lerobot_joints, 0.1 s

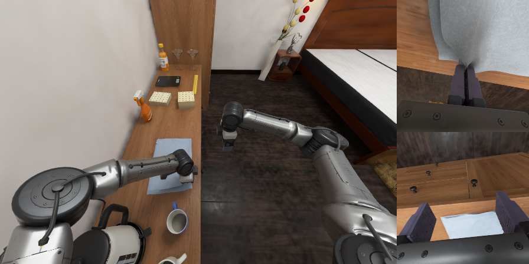R joints 55 59 -56 110 74 -98 -17, 477 -333 962, 0 0 -100, -89 46 -1, 94. L joints 92 -5 -125 85 101 -49 148, 440 -114 849, -7 -12 -99, 89 -46 0, 3. Torso joints 350. Base. Head -30 52. Camera 225 -38 1493, 53 -31 -79, -50 -87 0
{"right_j1.pos": 54.5, "right_j2.pos": 58.6, "right_j3.pos": -56.1, "right_j4.pos": 110.3, "right_j5.pos": 74.0, "right_j6.pos": -98.3, "right_j7.pos": -17.4, "right_grip.pos": 100, "left_j1.pos": 91.8, "left_j2.pos": -5.1, "left_j3.pos": -124.6, "left_j4.pos": 85.3, "left_j5.pos": 100.8, "left_j6.pos": -48.9, "left_j7.pos": 147.5, "left_grip.pos": 3, "t1.pos": 350.2, "forward.pos": 0.0, "left.pos": 0.0, "turn_left.pos": 0.0, "pan.pos": -30.0, "tilt.pos": 52.0}

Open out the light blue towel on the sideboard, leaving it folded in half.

{"right_j1.pos": 54.5, "right_j2.pos": 58.7, "right_j3.pos": -56.1, "right_j4.pos": 110.3, "right_j5.pos": 74.0, "right_j6.pos": -98.3, "right_j7.pos": -17.4, "right_grip.pos": 100, "left_j1.pos": 92.2, "left_j2.pos": -4.9, "left_j3.pos": -124.1, "left_j4.pos": 85.2, "left_j5.pos": 101.2, "left_j6.pos": -49.5, "left_j7.pos": 146.8, "left_grip.pos": 0, "t1.pos": 350.2, "forward.pos": 0.0, "left.pos": 0.0, "turn_left.pos": 0.0, "pan.pos": -30.0, "tilt.pos": 52.0}
